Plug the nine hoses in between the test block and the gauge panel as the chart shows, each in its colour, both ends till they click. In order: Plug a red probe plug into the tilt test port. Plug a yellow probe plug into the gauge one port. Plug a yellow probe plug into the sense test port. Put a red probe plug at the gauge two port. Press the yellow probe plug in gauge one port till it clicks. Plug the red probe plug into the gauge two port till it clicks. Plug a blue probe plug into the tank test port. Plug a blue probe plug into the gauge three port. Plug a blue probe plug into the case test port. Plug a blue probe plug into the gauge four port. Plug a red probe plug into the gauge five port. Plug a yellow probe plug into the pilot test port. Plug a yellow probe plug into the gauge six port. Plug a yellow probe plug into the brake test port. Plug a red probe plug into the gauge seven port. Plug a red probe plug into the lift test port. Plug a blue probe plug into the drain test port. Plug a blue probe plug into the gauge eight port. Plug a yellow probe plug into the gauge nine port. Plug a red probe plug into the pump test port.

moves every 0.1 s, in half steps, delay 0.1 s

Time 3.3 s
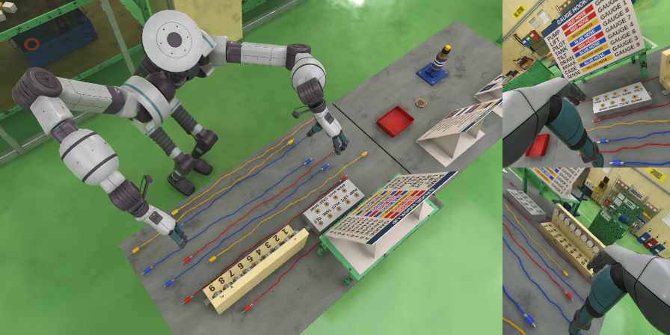C561 R428836365500600500582500443119t521486652i530630654m506630655e331735449 L582826458500600500417500556119t522514652i530370654m506370654e561824575

hold
R500498500 L500496500
R500490500e511482506 L500488500e498504492
R500480500e518464511 L498478500e495504487
R500468500e521452512 L498470500e493498485
R498462502e518448511 L500462502e491488487
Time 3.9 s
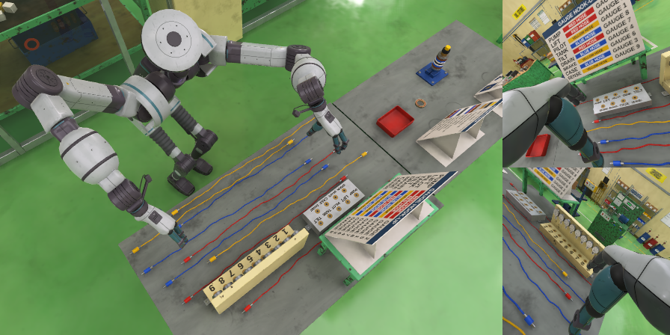C561 R428834364500600500582499443119t521486652i530630654m506630655e333732450 L582823458500600500417500556119t522514652i530370654m506370654e560824574

R498454500e516444511 L500454500e491478485
R500446500e510446510 L500444500500500498500e491470485
R500446500500500498500e504452509 L500446500e491468485
R500450500e501456506 L498450500e491468487
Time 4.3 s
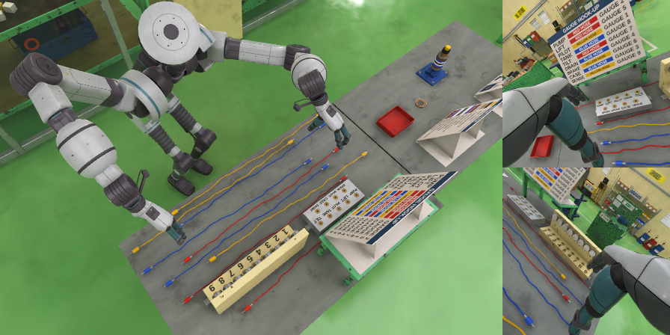C561 R428825365500600500582499443119t521486652i530630654m506630655e336721452 L582814458500600500417500556119t522514652i530370654m506370654e559820571

R498456500e500458502 L498456500e492468491
R500456500e498458500 L500456500e493466493
R500456500e498458500 L502454500e493462493
R500454500e498458500 L500452500e492462491
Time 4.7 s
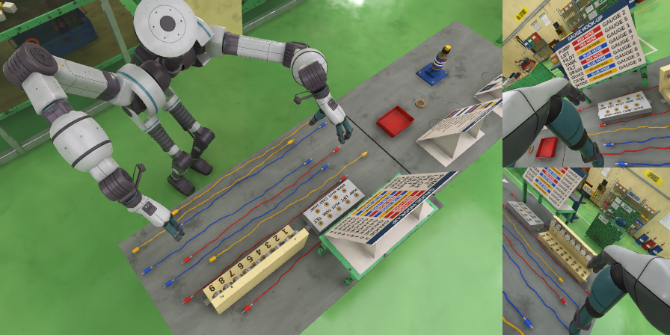C561 R427815365501600499582499443119t521486652i530630654m506630655e336712454 L582804458501600500417501556119t522514652i530370654m506370654e557814569

R500456500e498458500 L500454500e493464493
R500456500e500458500 L498456498e493464495
R500456500e500456502 L500454500e491462496
R500454500e498456502 L500454500e491460496
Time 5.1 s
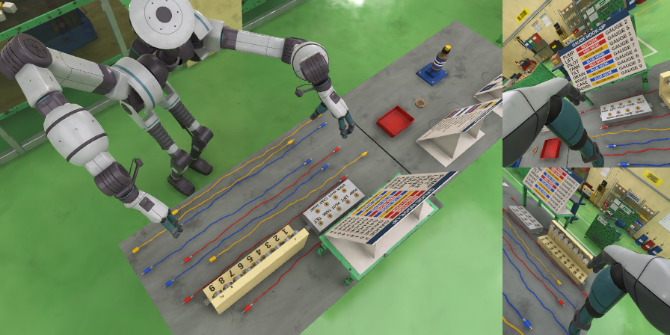C561 R427806365501600500582499443119t521486652i530630654m506630655e336704454 L582795458501600499417501556119t522514652i530370654m506370654e555806568

R500454500e498456502 L500452502e491460498
R498456500e498456500 L498458500e491462498
R498452500e498452502 L500454500e489460496
R500454500e500450500 L500452500500500498500e489456498
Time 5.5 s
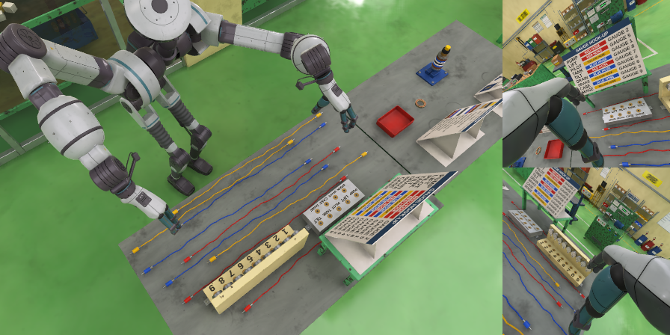C561 R427798365501600500582499443119t521486652i530630654m506630655e335695454 L582786458501600499417501556119t522514652i530370654m506370654e553798567

R500452500498500498500e500450502 L498450500e487454498
R500454502e500450502 L498450500e487454498
R498452502e500450502 L498450500e485454499
R498454500e502450500 L500452502e484454499
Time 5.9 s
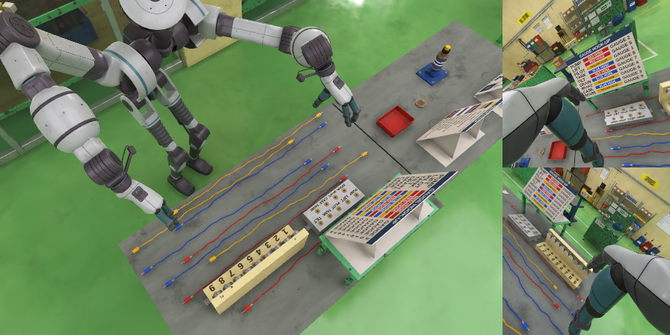C561 R427787365502600499582498443119t521486652i530630654m506630655e335685454 L582775458501600499417502556119t522514652i530370654m506370654e551789566

R500456500e502450498 L500456500e482456501
R500456500e502450498 L500456500e480454502
R500454500e502450500 L498454498e478454500
R498454500e502450502 L498456500e475454499
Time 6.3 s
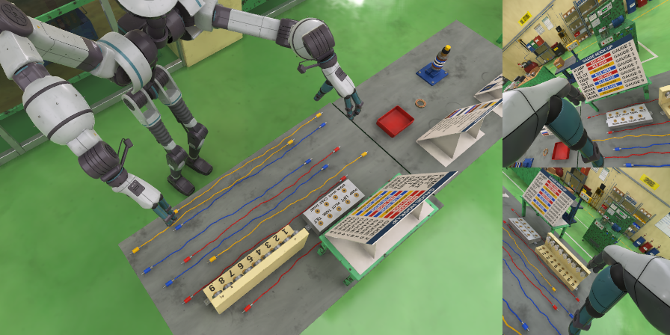C561 R427778365502600499582498443119t521486652i530630654m506630655e336675454 L582766459501600499417502556119t522514652i530370654m506370654e547779566

R500458500e504452499 L498460500e471458499
R500464500500500500500e505454495 L502466500e470458502
R502474498e504460491 L504476497e465462501
R502484498500500502500e506470491 L504490497500500502500e467472500
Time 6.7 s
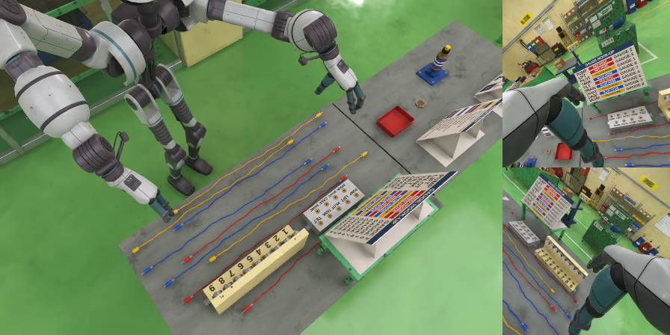C561 R427769365502600499582498443119t521486652i530630654m506630655e336665454 L581757459501600499417501556119t522514652i530370654m506370654e542770566

R504496497e508484490 L504502497e475492495
R504506497500500502500 L506514497e486510492
L504512497500500500500e497512493
R502496500500500500500
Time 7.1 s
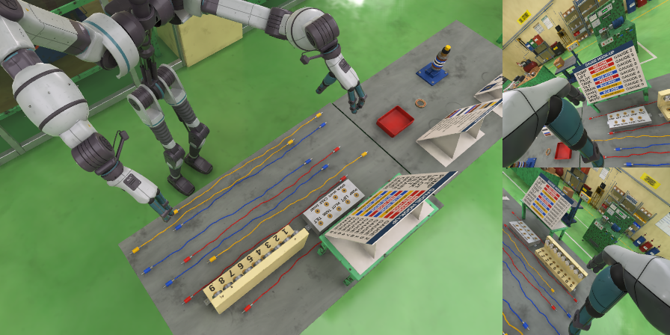C561 R427768365500600500582500443119t521486652i530630654m506630655e338661452 L582758458500600500417500556119t522514652i530370654m506370654e536767565

hold
L496488503
hold
B504500497
